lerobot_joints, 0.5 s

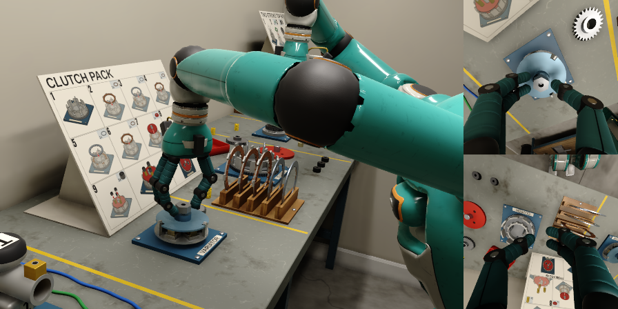R joints 130 92 -60 122 123 -108 -23, 377 -255 203, 0 0 -100, 0 100 0, 17, tips 0 -18 146, 12 16 147, -12 16 147. L joints 133 50 -89 84 -72 86 -81, 564 69 74, 0 0 -100, -79 -61 0, 32, tips 0 25 145, 12 -24 146, -12 -24 147. Torso joints 340. Base. Camera 469 811 406, 2 -95 -30, -99 -6 10
{"right_j1.pos": 129.5, "right_j2.pos": 92.3, "right_j3.pos": -60.3, "right_j4.pos": 122.0, "right_j5.pos": 123.2, "right_j6.pos": -107.7, "right_j7.pos": -23.4, "right_grip.pos": 14, "right_thumb_x.pos": 0.0, "right_thumb_y.pos": -17.9, "right_thumb_z.pos": 145.6, "right_index_x.pos": 11.5, "right_index_y.pos": 16.3, "right_index_z.pos": 146.6, "right_middle_x.pos": -11.5, "right_middle_y.pos": 16.3, "right_middle_z.pos": 146.6, "left_j1.pos": 132.5, "left_j2.pos": 49.5, "left_j3.pos": -88.9, "left_j4.pos": 83.6, "left_j5.pos": -72.4, "left_j6.pos": 86.3, "left_j7.pos": -81.2, "left_grip.pos": 25, "left_thumb_x.pos": 0.0, "left_thumb_y.pos": 24.9, "left_thumb_z.pos": 145.2, "left_index_x.pos": 11.5, "left_index_y.pos": -24.0, "left_index_z.pos": 146.4, "left_middle_x.pos": -11.5, "left_middle_y.pos": -23.8, "left_middle_z.pos": 146.8, "t1.pos": 340.5, "forward.pos": 0.0, "left.pos": 0.0, "turn_left.pos": 0.0}

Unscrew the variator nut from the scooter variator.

{"right_j1.pos": 129.5, "right_j2.pos": 92.3, "right_j3.pos": -60.4, "right_j4.pos": 122.0, "right_j5.pos": 123.2, "right_j6.pos": -107.7, "right_j7.pos": -23.4, "right_grip.pos": 14, "right_thumb_x.pos": 0.0, "right_thumb_y.pos": -17.9, "right_thumb_z.pos": 145.6, "right_index_x.pos": 11.5, "right_index_y.pos": 16.7, "right_index_z.pos": 147.0, "right_middle_x.pos": -11.5, "right_middle_y.pos": 16.7, "right_middle_z.pos": 147.0, "left_j1.pos": 129.6, "left_j2.pos": 49.5, "left_j3.pos": -84.2, "left_j4.pos": 83.7, "left_j5.pos": -75.3, "left_j6.pos": 89.1, "left_j7.pos": -140.3, "left_grip.pos": 18, "left_thumb_x.pos": 0.0, "left_thumb_y.pos": 20.4, "left_thumb_z.pos": 144.2, "left_index_x.pos": 11.5, "left_index_y.pos": -20.0, "left_index_z.pos": 145.9, "left_middle_x.pos": -11.5, "left_middle_y.pos": -18.6, "left_middle_z.pos": 145.8, "t1.pos": 340.8, "forward.pos": 0.0, "left.pos": 0.0, "turn_left.pos": 0.0}
